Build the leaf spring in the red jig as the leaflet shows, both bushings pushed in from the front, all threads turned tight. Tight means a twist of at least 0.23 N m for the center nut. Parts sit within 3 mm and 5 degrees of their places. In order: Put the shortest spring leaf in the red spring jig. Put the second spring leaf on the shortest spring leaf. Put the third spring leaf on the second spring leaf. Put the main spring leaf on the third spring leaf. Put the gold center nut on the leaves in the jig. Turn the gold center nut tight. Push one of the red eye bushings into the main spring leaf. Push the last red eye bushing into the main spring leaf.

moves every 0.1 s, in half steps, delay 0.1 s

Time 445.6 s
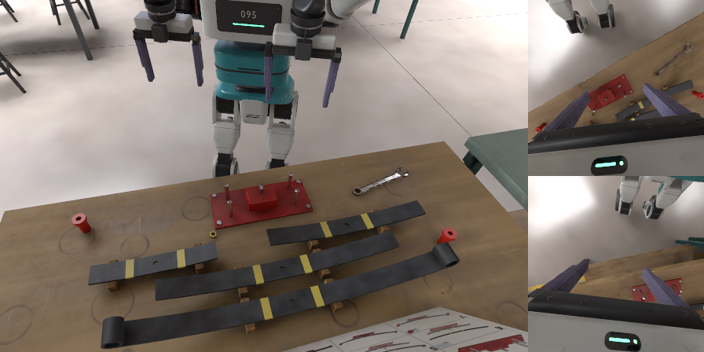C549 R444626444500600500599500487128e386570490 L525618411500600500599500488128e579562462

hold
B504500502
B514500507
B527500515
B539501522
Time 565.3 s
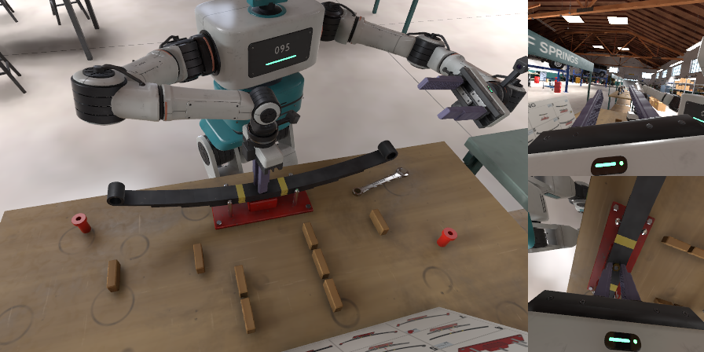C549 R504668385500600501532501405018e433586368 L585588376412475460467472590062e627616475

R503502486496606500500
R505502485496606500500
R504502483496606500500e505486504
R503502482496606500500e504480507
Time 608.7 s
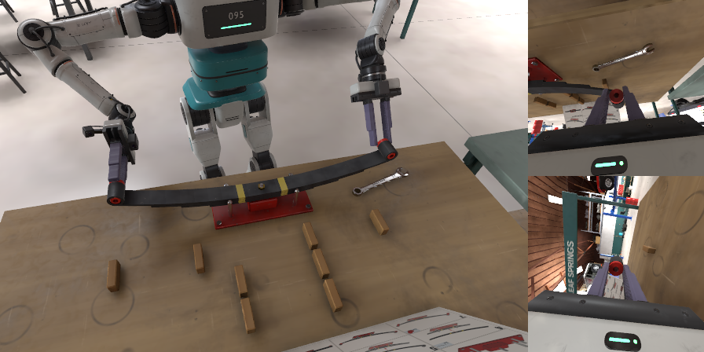C549 R417651371523500403500600500032e348610469 L590654413516571431597500523032e604590528

hold
hold
R500500500 L500500500
hold
hold
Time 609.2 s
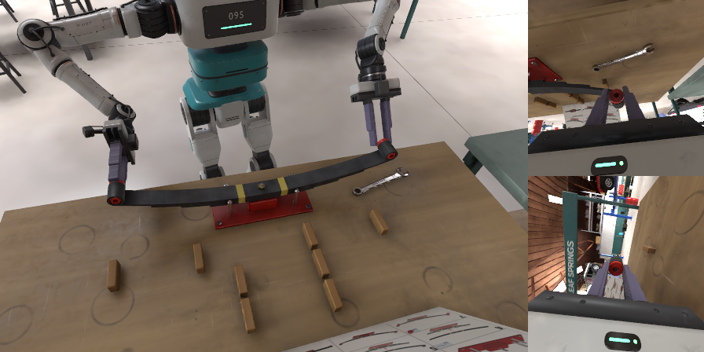C549 R417652371523500403500600500032e348610469 L590654413516571431597500523032e604590528

hold
R500500500500500500522 L500502500500500500522
hold
hold
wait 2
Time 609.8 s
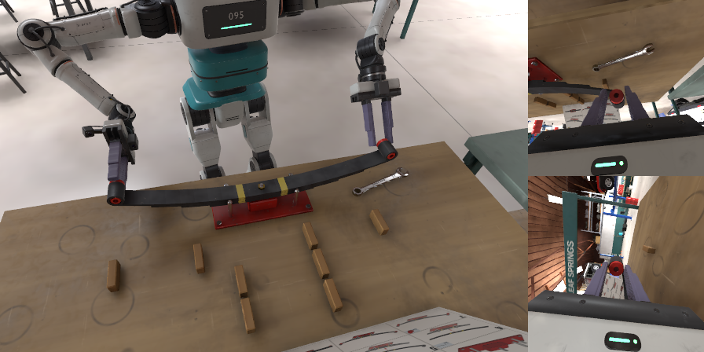C549 R417651371523500403500600500049e348610469 L590654413516571431597500523052e604590528

hold
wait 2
R492500514 L494496518
R479498527 L490490537
R453494520 L484474554
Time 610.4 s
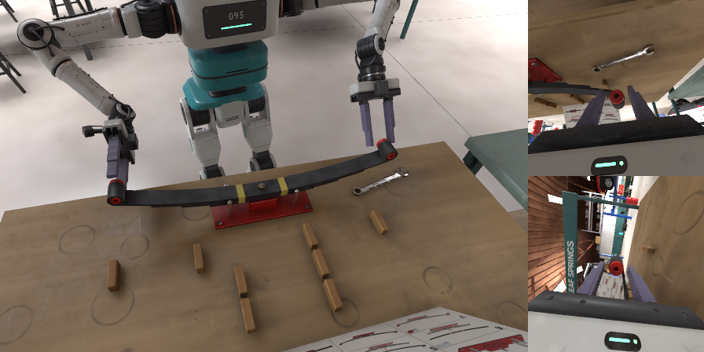C549 R416652372523500403500600500054e348610471 L589654415516571431597500522054e605590530

R432492500 L480460562
R417490481 L475444565
R410490469 L474436564
R408490463 L478446552
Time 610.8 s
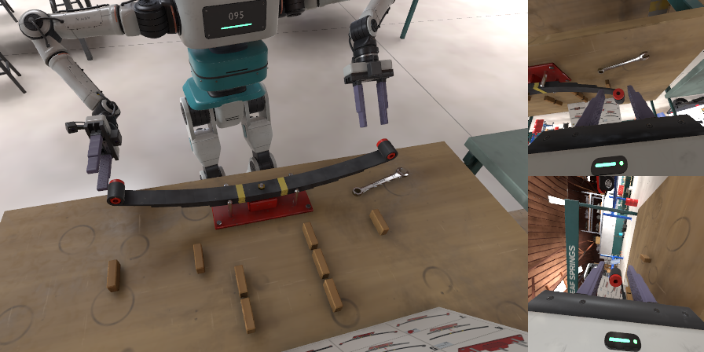C549 R403650373523500403500600500054e343609484 L585645428516571431597500523054e607590542

R407490461 L485462536
R408490463 L493482519
R415490466 L499494506
R433492471
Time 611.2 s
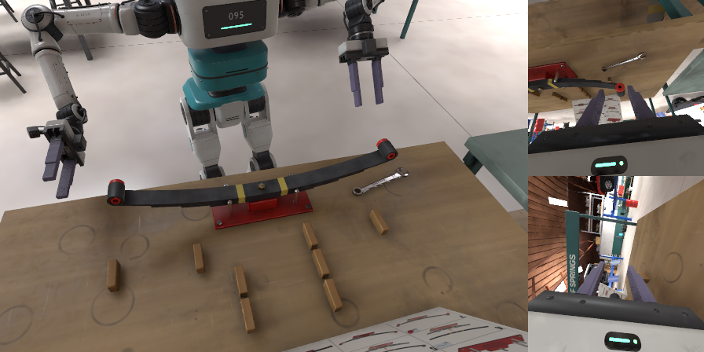C549 R382648365523500403500600500054e342609490 L582637436516571431597500523054e607590549

R455496481
R478498490
R492498498
hold
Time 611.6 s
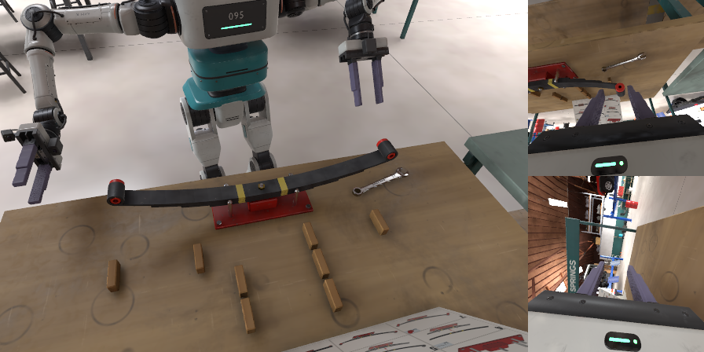C549 R372647360523500403500600500054e342608489 L582636436516571431597500523054e607590549

R500500500
hold
hold
hold
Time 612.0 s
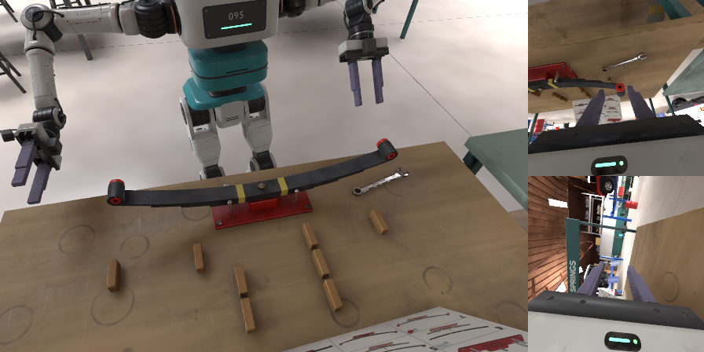C549 R371646360523500403500600500054e342608489 L582636436516571431597500523054e607590549

hold
hold
hold
hold
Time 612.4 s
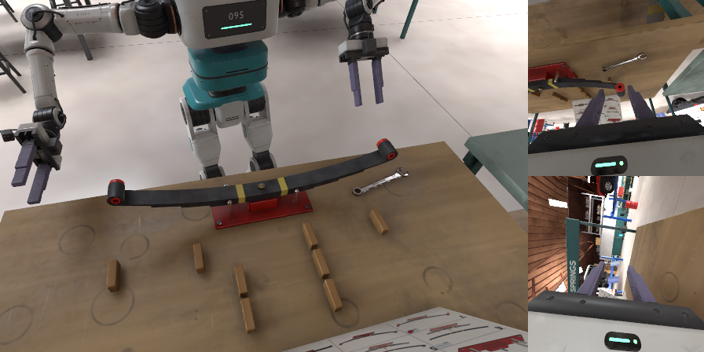C549 R371646360523500403500600500054e342608489 L582636436516571431597500523054e607590549

hold
hold
